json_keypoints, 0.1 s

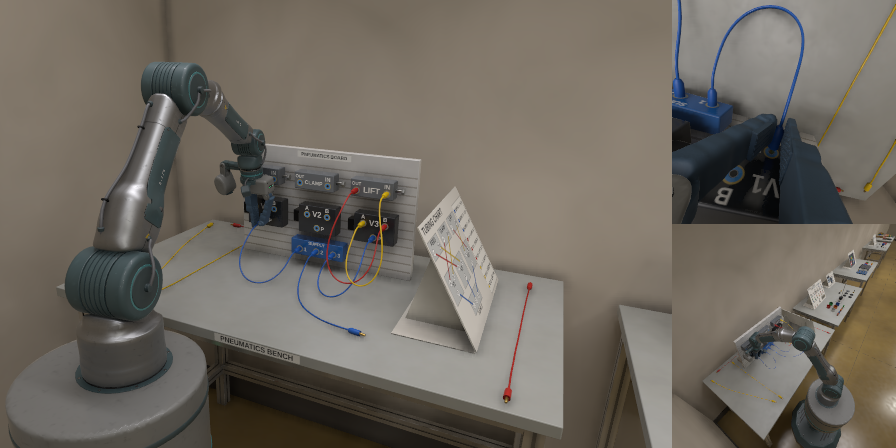R 638 126 127, 15 1 -99, -6 100 0, 11. Base. Camera -523 -722 593, 85 43 -31, 46 -89 3
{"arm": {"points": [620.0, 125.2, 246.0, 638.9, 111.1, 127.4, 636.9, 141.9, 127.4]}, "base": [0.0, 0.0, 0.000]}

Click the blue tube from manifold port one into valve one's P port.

{"arm": {"points": [621.9, 125.8, 249.3, 643.8, 113.7, 131.2, 642.0, 140.7, 131.2]}, "base": [0.1, 0.2, 0.000]}
